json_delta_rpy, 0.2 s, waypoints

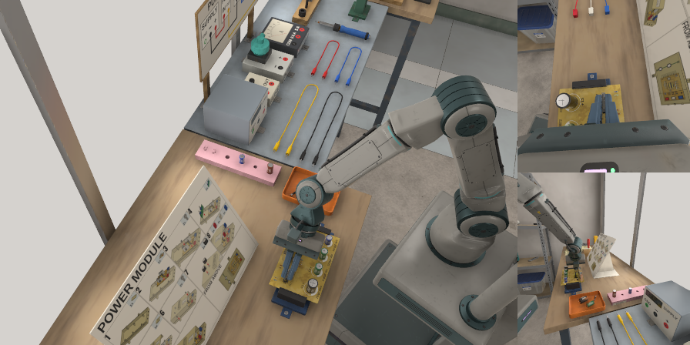R 328 412 64, -18 54 -82, 95 32 0, 5. Camera 115 844 1140, 35 -46 -82, -76 -65 5

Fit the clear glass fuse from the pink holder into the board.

{"arm": {"position": {"x": -0.9, "y": 1.2, "z": -9.5}, "rotation": {"roll": -0.2, "pitch": 0.0, "yaw": 0.0}, "grip": 0.00}}
